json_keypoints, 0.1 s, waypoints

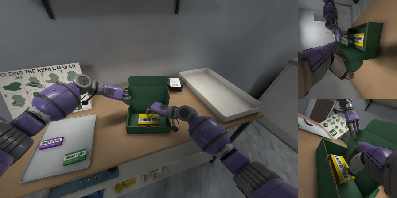R 527 -9 64, 26 37 -89, 51 73 45, 11, tips 15 29 124, 15 67 126, 6 44 74, -10 40 66. L 602 138 153, 71 -29 -65, 38 92 1, 32, tips 15 -14 124, 15 -79 125, 7 -43 75, -10 -40 66. Base. Head 0 42. Camera 102 1 579, 74 0 -67, 0 -100 0
{"right": {"points": [496.9, -53.7, 171.4, 519.6, -20.5, 57.2, 535.4, 2.4, 71.3], "thumb": [15.4, 28.9, 123.6], "index": [15.2, 66.7, 125.6], "middle": [6.3, 43.5, 74.1], "ring": [-10.1, 40.5, 65.7]}, "left": {"points": [517.5, 173.0, 230.4, 612.1, 162.4, 152.9, 592.1, 114.3, 152.5], "thumb": [14.9, -14.1, 124.4], "index": [15.0, -79.1, 125.3], "middle": [6.6, -43.3, 74.7], "ring": [-10.2, -40.1, 66.0]}, "base": [0.0, 0.0, 0.000], "head": [0.000, 0.733]}

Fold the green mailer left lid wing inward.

{"right": {"points": [495.1, -55.4, 160.2, 508.7, -35.2, 38.6, 540.9, 11.5, 66.3], "thumb": [13.3, -3.4, 124.7], "index": [15.0, 67.0, 125.6], "middle": [6.3, 43.6, 74.4], "ring": [-10.1, 40.4, 65.0]}, "left": {"points": [498.8, 138.7, 225.5, 595.8, 155.7, 152.2, 590.9, 103.8, 152.1], "thumb": [15.3, -14.4, 124.8], "index": [14.9, -79.4, 125.3], "middle": [6.7, -43.3, 74.0], "ring": [-10.2, -40.1, 66.3]}, "base": [0.2, 0.3, 0.000], "head": [0.006, 0.733]}
